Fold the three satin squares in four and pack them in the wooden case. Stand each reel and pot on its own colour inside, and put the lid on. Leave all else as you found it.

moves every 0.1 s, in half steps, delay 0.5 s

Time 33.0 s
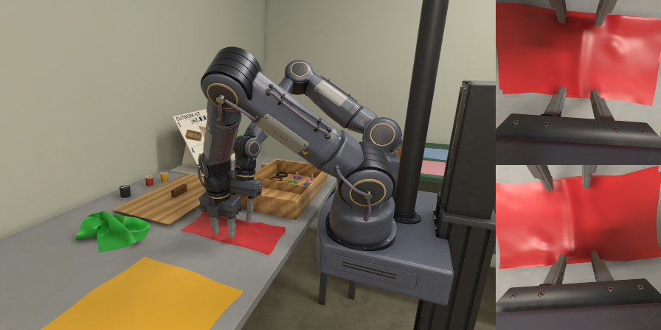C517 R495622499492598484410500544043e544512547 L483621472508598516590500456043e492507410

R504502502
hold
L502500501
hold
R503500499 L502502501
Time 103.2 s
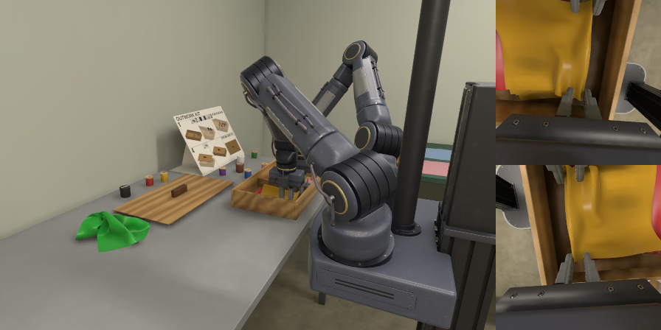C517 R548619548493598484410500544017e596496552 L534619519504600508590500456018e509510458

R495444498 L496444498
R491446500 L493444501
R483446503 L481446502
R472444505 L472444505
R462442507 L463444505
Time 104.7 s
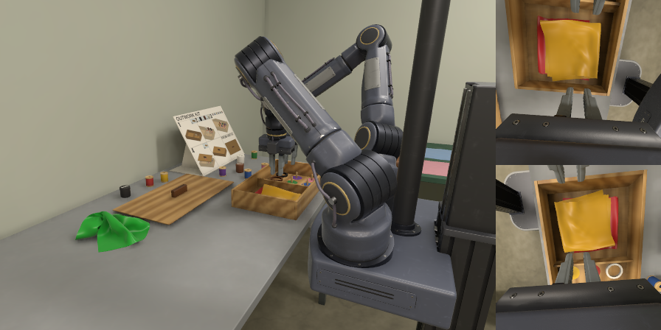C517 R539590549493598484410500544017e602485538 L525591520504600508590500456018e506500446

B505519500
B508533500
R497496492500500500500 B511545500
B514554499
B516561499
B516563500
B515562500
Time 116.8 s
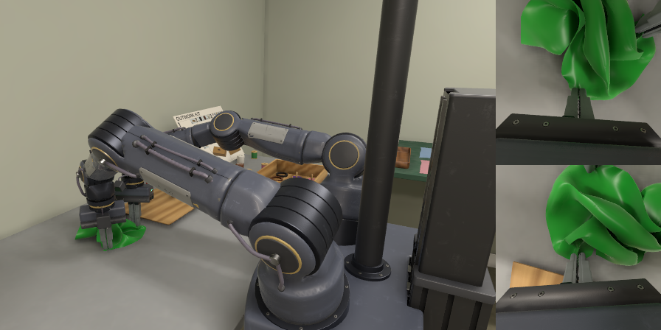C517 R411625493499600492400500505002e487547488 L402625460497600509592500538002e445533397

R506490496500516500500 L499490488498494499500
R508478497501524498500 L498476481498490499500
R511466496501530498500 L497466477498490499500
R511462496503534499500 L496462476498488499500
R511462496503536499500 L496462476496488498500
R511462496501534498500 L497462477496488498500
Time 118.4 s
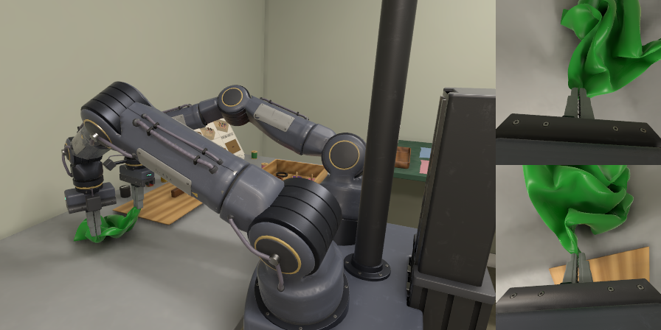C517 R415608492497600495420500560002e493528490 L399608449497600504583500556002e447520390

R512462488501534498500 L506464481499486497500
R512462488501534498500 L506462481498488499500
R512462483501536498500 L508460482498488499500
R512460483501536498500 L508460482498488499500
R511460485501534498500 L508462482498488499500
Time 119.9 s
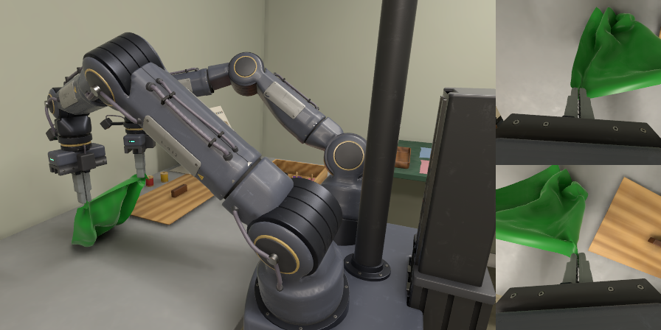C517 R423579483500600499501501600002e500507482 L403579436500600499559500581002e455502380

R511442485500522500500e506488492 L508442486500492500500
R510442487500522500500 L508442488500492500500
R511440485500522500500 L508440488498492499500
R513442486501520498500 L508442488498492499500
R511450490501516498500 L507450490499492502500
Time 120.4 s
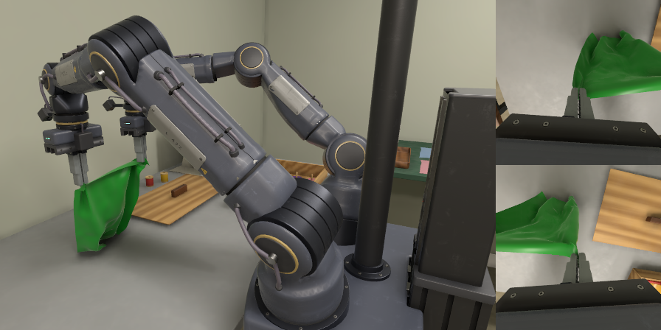C517 R425566479500600500521500598002e504501478 L404566432500600500552500585002e459497377

R508462493500512500500 L506462492
R504478495 L504480495500498500500
L503492499
R503500499
R504500500500502500500
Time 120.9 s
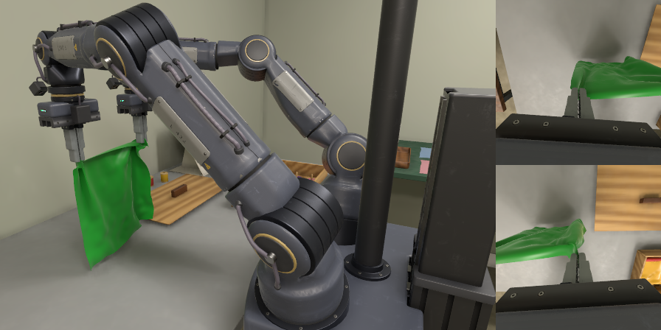C517 R428551475500600500539500592002e506497475 L405551429500600499546500589002e462493375

hold
hold
hold
hold
R502500501
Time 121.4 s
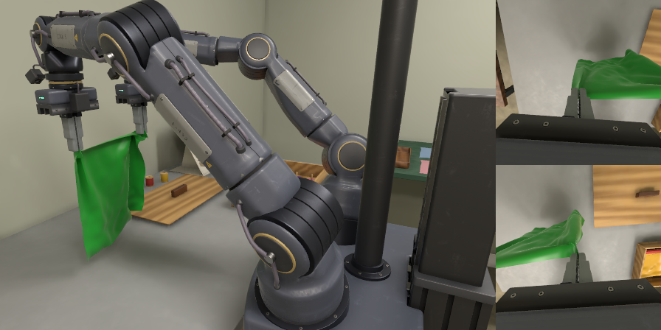C517 R428546474501600499544500590002e506496474 L406546428500600499544500590002e463492375

R504500502
L504500502
hold
hold
hold
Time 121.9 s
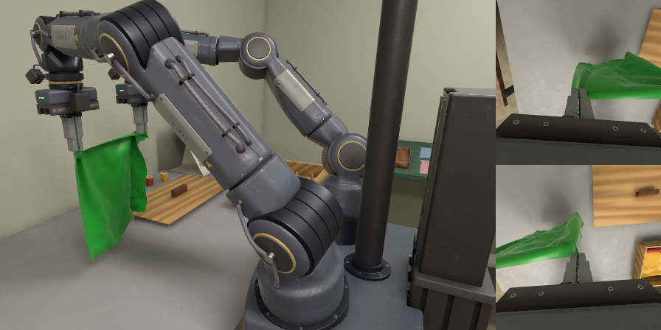C517 R428546474501600499544500590002e506496474 L406546428500600499544500590002e463492375

hold
hold
hold
hold
hold
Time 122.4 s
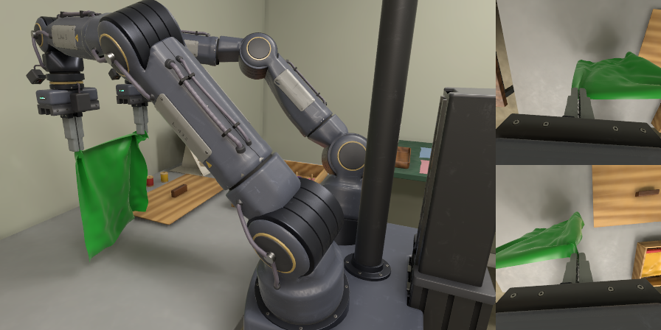C517 R429546475500600499544500590002e507496474 L406546429500600499544500590002e463492375

hold
hold
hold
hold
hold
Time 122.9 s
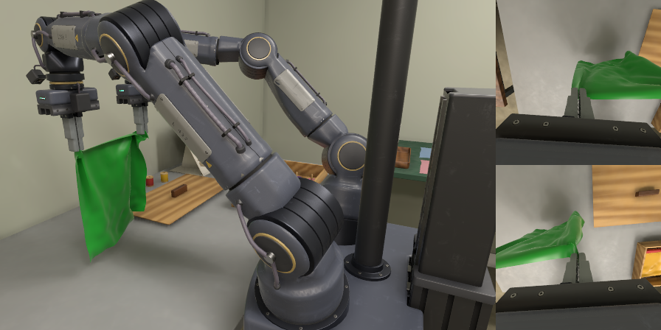C517 R428546475501600499544500590002e507496474 L406546429500600499544500590002e463492375

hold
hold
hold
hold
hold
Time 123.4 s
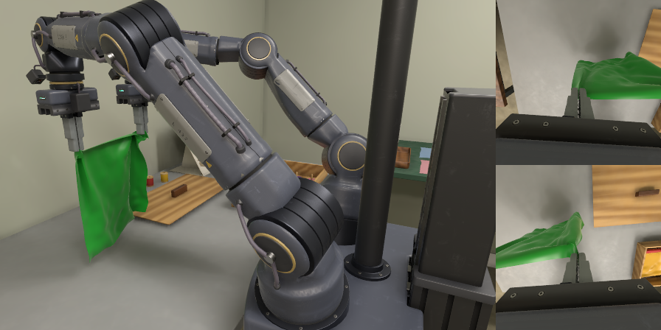C517 R428546475501600499544500590002e507496474 L406546429500600499544500590002e463492375

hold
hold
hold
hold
R489500506 L489500504
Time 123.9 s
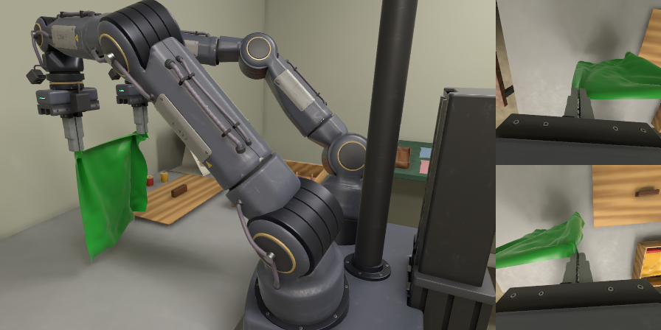C517 R428546475501600499544500590002e507496474 L406546429500600499544500590002e463492375

R477502512 L475502511
R467508516502500501500 L467508516
R468512516 L467512516
R477516512 L477516512
R489518506 L489518504
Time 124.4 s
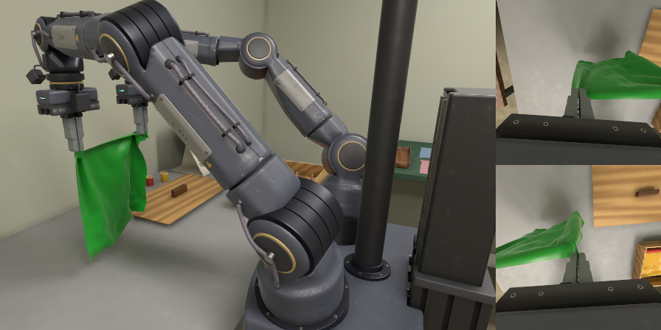C517 R428546475500600499544500590002e507496474 L406546429500600499544500590002e463492375

R508524497 L509522495501500503500
R525528489 L525528487
R541530481 L541532481e513474457
R549536478 L547536478
R550538477 L549538474
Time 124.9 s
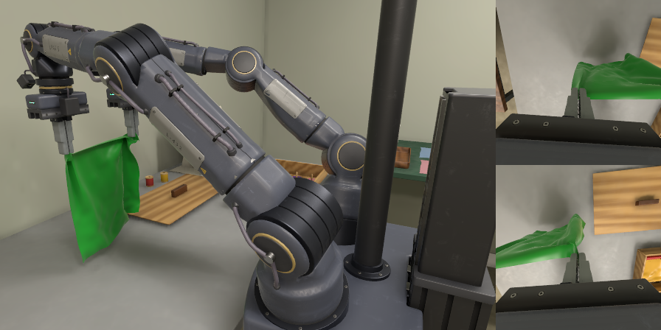C517 R421549478500600500544500590002e498504472 L398549432500600499544500590002e458499382

R550540477 L549540474
R551544475 L551544475
R553546476500498500500 L553544476
R553546476 L553546476
R550546477500500500500 L551546475
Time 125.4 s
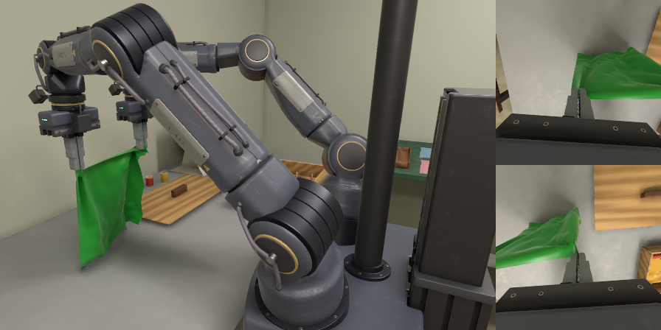C517 R428558475500600500544500590002e506497475 L406558429499600500544501590002e461494374

R548548476 L548548476
R547550478 L547550475
R545550479 L543552478
R544552480 L542552480
R542554480 L542554480
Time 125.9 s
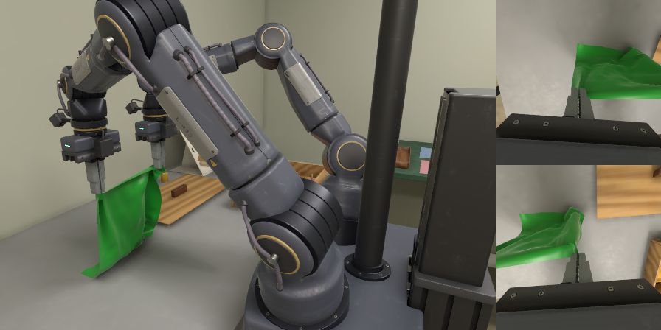C517 R441570468500600500544500590002e516490477 L419570422499600500544501590002e467488365

R542554480e499502506 L542554480
R541554481 L540554479
R541554481 L540554481
R541554481 L542552480
R540552479 L542552480
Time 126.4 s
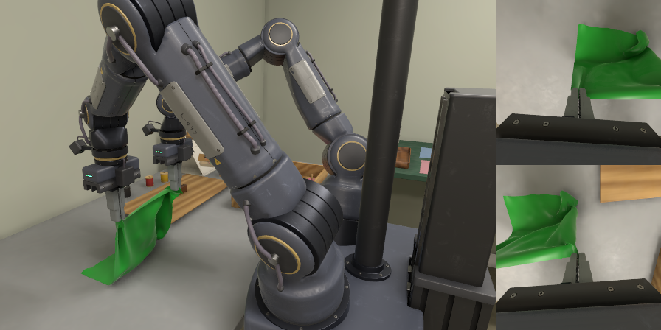C517 R453584463500600500544500590002e520487478 L430584417499600500544500590002e470486361

R543554478 L543554478
R544554480 L542554480
R547558479 L546558477
R545556479 L547556479
R546554477 L547554478
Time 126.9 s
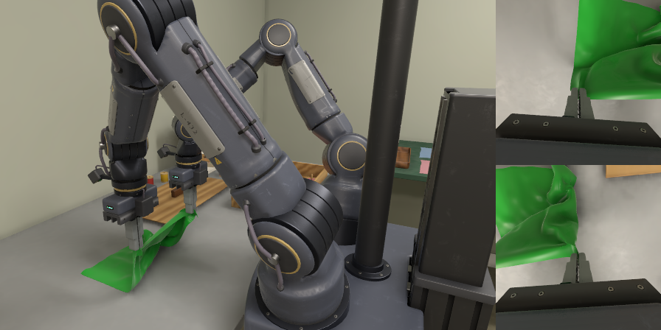C517 R463598458500600500544500590002e519488478 L440598412499600500544500590002e469486362

R547548479 L546548477
R545538479 L543538478
R542530480 L542532480
R541526481 L540524481
R541522481 L540522481
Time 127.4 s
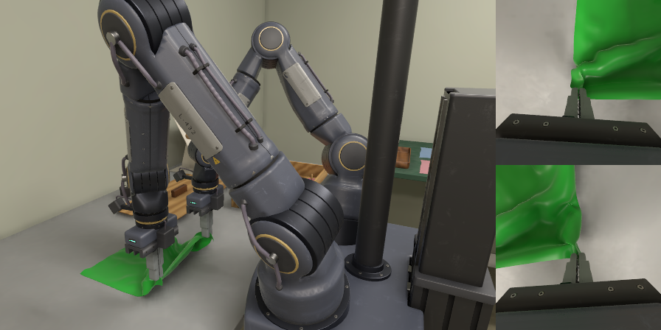C517 R474613452500600500544500590002e514490474 L451613406499600500544500590002e467487367

R533514484 L532514484
R525508489 L525508487
R511502494
L505500498
hold
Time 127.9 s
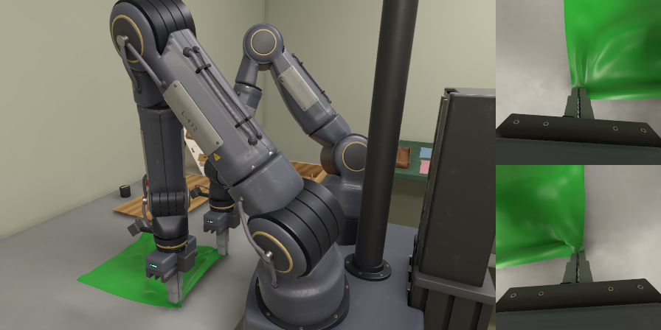C517 R484622447500600500544500590002e509491466 L462622401499600500544500590002e467489376

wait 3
R502500501
R502502501 L501500498
L501502498
R503502499
R503502499 L502502501
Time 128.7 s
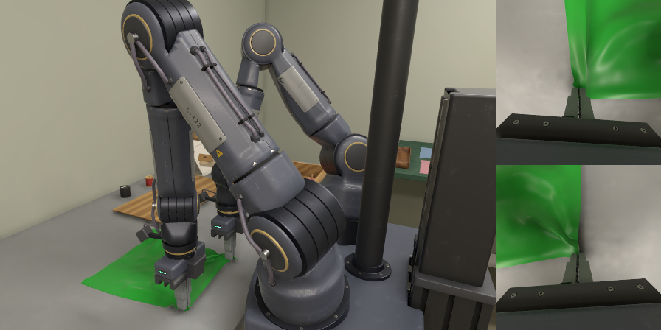C517 R488624445500600500544500590002e508491461 L466624399500600500544500590002e469489380

hold
hold
R502500501
hold
hold
R503500499500500500535 L503498499500500500535
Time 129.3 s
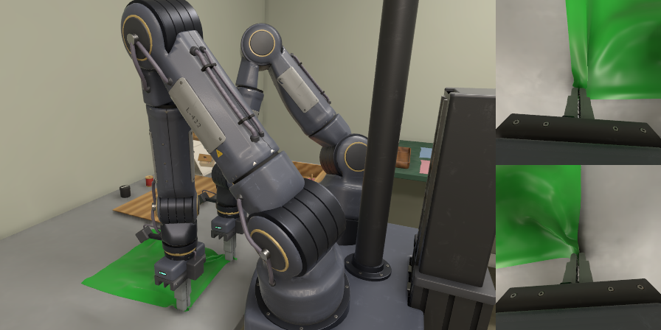C517 R488624445500600500544500590002e507491461 L466624399500600500544500590002e469489381

hold
L501500498
R502498501
hold
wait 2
R502500501 L501498498
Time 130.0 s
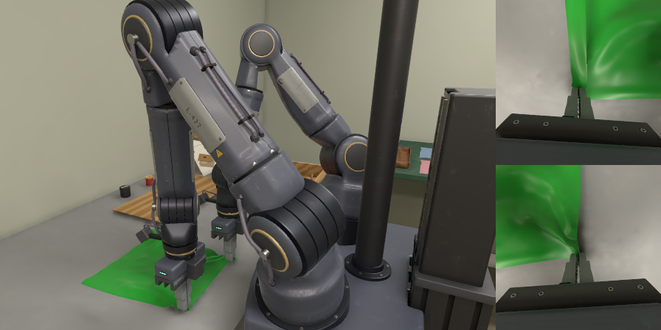C517 R489625445500600500544500590010e507492461 L466624399500600500544500590007e469489381

hold
R503500503 L500498496
R504498506 L501500494
R506498507 L499500493
R507498508 L497500492
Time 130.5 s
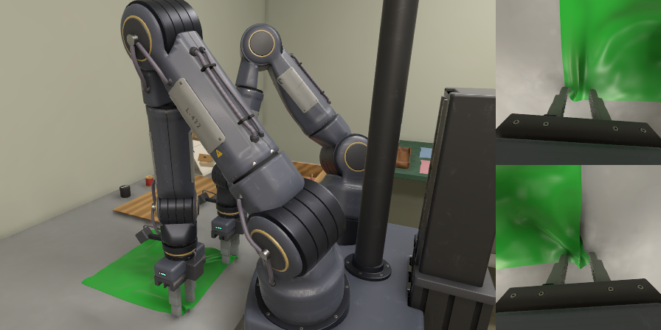C517 R489625445500600500544500590037e507491461 L466624399500600500544500590037e469489381

R507500510 L496498489
R506500511 L497498488
R507498510 L498498490
R506498507 L499498493
L500500496
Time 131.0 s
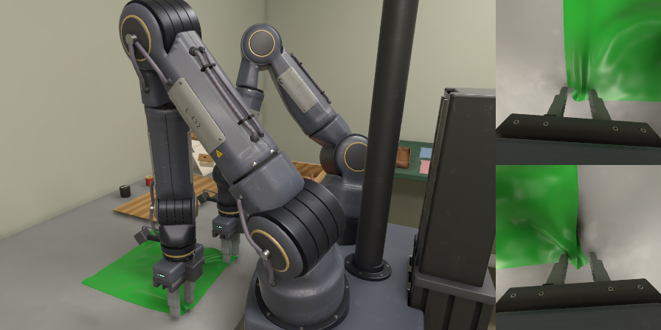C517 R489625447500600500544500590037e508491462 L465624398500600500544500590037e468489380

hold
hold
hold
R502484501 L503482499
R502466501 L503466499
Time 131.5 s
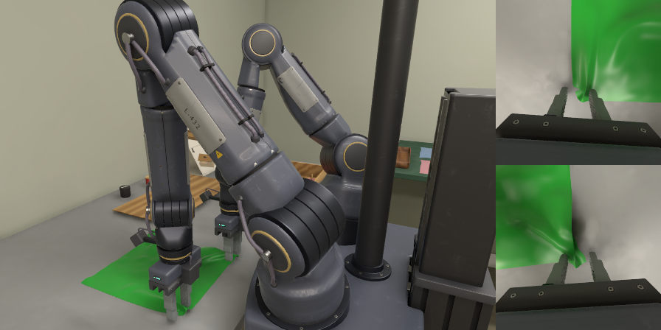C517 R490625449500600500544500590037e508491463 L464624395500600500544500590037e468489378

R502452501500494500500 L503452499500502500500
R501446503500486500500 L499446502500504500500
R495446506500476500500 L495446506500508500500
R490450513500470500500 L491452511500510500500
R482452520500466500500 L487456518500512500500
R480458524500466500500 L484460521500510500500
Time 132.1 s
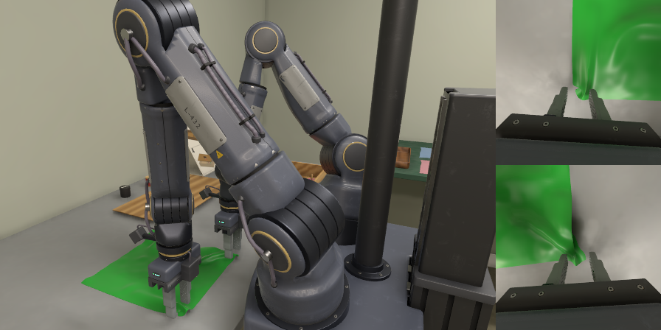C517 R490622449500600500544500590037e511489465 L464621395500600500544500590037e469487374

R476462529500466500500 L480462524500510500500
R473468530500466500500 L479466526500512500500
R472474527500466500500 L479472526501512498500
R471478526500466500500 L479476526501510498500
R471482526500468500500 L480480524500510500500
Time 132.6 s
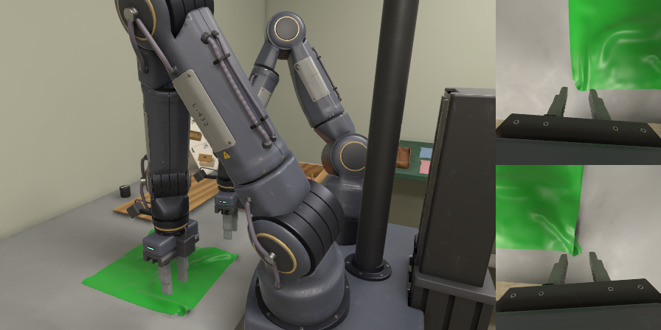C517 R488608452500600500524500597037e524484475 L462609397500600500550500587037e475482360

R471484526500468500500 L482480525499510502500
R469486525500466500500 L482480525500508500500
R465488528500466500500 L480482528500508500500
R463490527502466501500 L480484528500508500500
R461490528501466503500 L480484530500508500500
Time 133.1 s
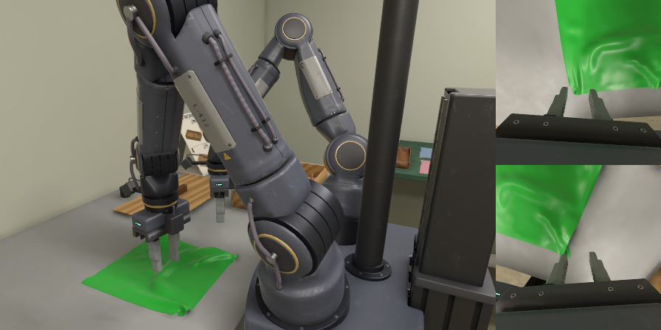C517 R481601459500600500493500600037e529484482 L456600404500600500558500581037e476481358

R458490529499466502500 L479486528500508500500
R456492533500466500500 L478488529500508500500
R455494532500468500500 L477490531502508501500
R455494530502468501500 L479492532502508501500
R462496525502472501500 L481496527500508500500
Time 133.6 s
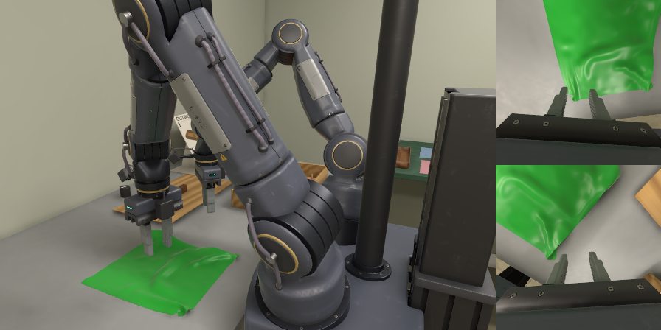C517 R472597466500600500464500593037e527487487 L451596411500600500565500576037e474483360

R472498518500480500500 L486498520
R484498510500490500500 L493498510
hold
R501498498
hold
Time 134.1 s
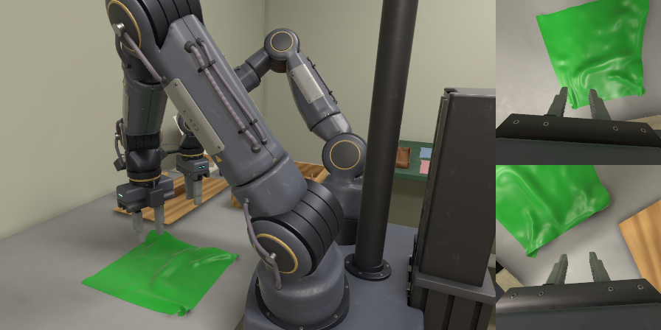C517 R460596474500600500438500578037e523493492 L445593419500600500570499571037e471485364

R503500497499502502508 L500500500499500502508
R515500487499508502500 L490502507
R529498476500514500500 L479504517500496500500
R542500460500522500500 L466508526500492500500
R552504449500530500500e516478483 L456510533502490501500
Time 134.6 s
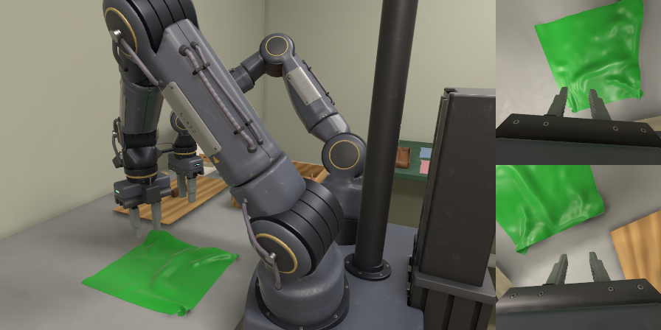C517 R456595477500600500431500572037e521495493 L443593422501600500571500570037e469486366

R556506444500534500500 L454514534502490501500
R554508443500534500500 L454516534500488500500
R547510445500534500500 L461516533499488502500
R541510444500534500500 L465516533501488503500
R534512445500534500500 L472516529501488503500e478530525
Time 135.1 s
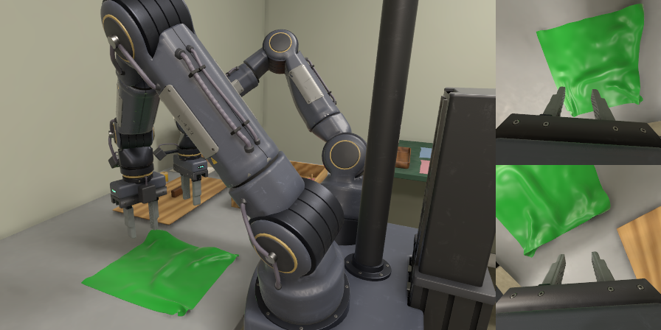C517 R461596472500600500438500578045e523492491 L439594425500600500570500572045e467488369

R528512449500534500500 L477518527502490501500e478530523
R520514452498534499500 L483518523500490500500
R513514453498534499500 L488518521500490500500
R508518453500534500500 L493520521502492501500
R506520452500534500500 L495522522502492501500
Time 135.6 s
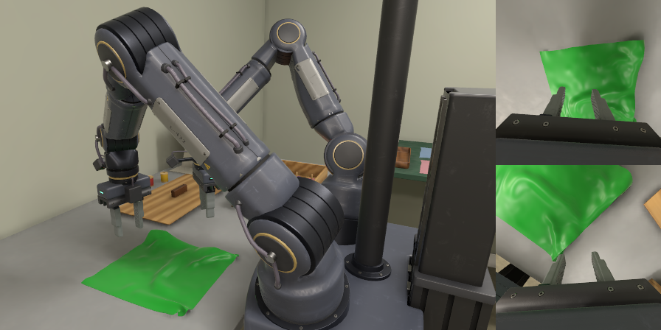C517 R473598458499600500464499593045e526487484 L427598434500600500562500578045e460495378

R504522452500534500500 L495524520499492502500
R500524452500534500500 L497524521499492502500
R496526450499534502500 L501524518500492500500
R495530449499534502500 L501524518502492501500
R492532450500532500500 L501526516502492501500
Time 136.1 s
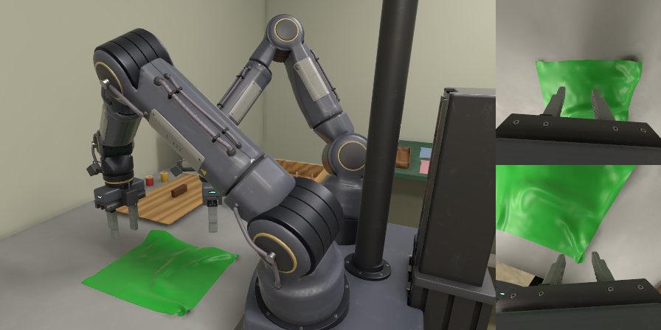C517 R478602446499600500494500600045e521485475 L423603440500600500555500584045e457501384

R489532451500532500500 L503526517500494500500
R487528461500526500500 L505522513500494500500
R491520472499520502500 L507516510
R496510485 L504508506
hold
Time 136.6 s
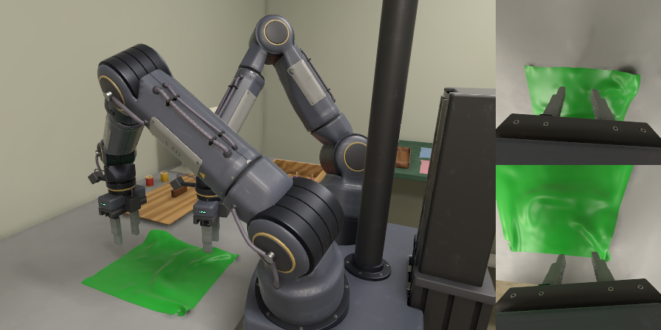C517 R477609433499600500525500597045e513487463 L422610445500600500548500587045e455506390

R500500500498500499500
hold
R502498501500500500500
R503498499
hold
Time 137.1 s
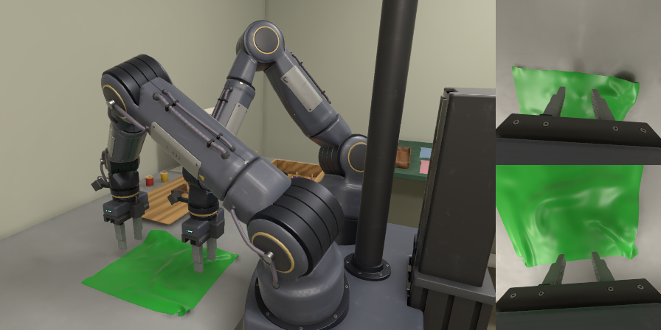C517 R474616424499600501544500590045e507491452 L422615448500600500545500589045e454510394

R503500499 L503498499500498500500
R502504501 L504504502
R504510502 L505510504
R504518502 L506518507
R506522501 L507520510
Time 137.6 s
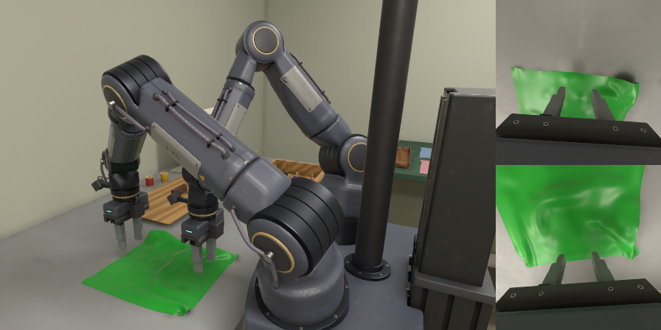C517 R474616424499600500544500590045e507491452 L422615448499600500545500589045e454510394

R506524501 L508524510
R505524502501500498500 L508524510
R504520502 L505520509500498500500
R504514500 L504514506
R503506499 L503506503
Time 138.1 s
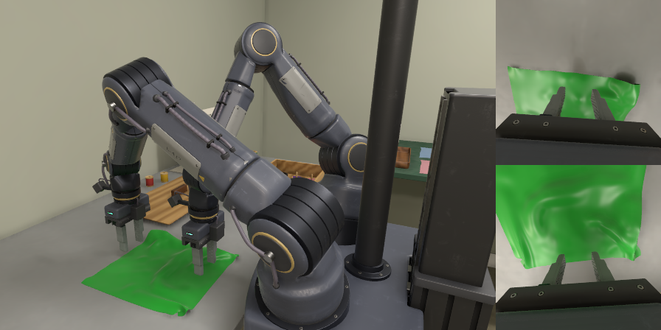C517 R475618424499600500544500590045e505492452 L423618449500600500544500590045e454511395

hold
hold
hold
R503500499 L503500499
R503502499 L503504499
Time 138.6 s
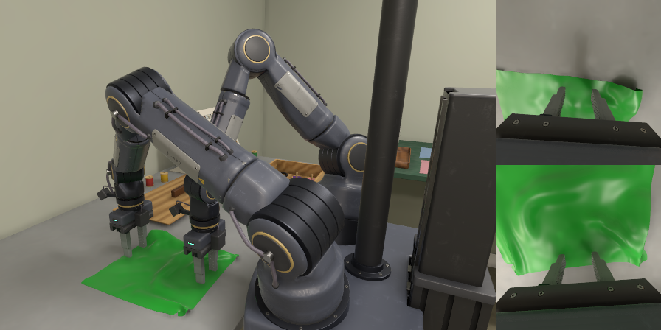C517 R475623425500600500544500590045e502495449 L424623452500600500543500590045e454515398

R502504501 L503506499
R502504501 L501506498
R502504501 L500504500
R503504499 L502504501
R501504498 L503506499
R500504500 L503506499
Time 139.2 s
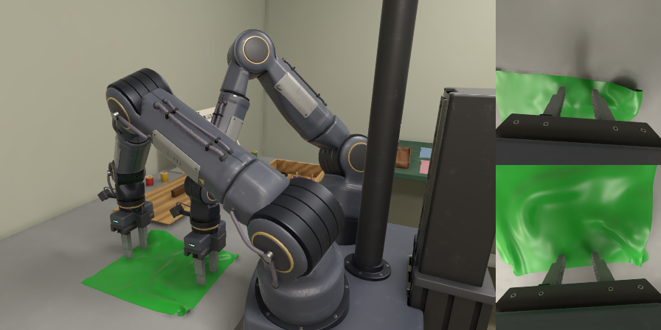C517 R476624425500600500544500590045e502496449 L424624452500600500543500590045e454515399

R502506501
R502504501
hold
hold
R502504501500500500493 L503506499500500500493
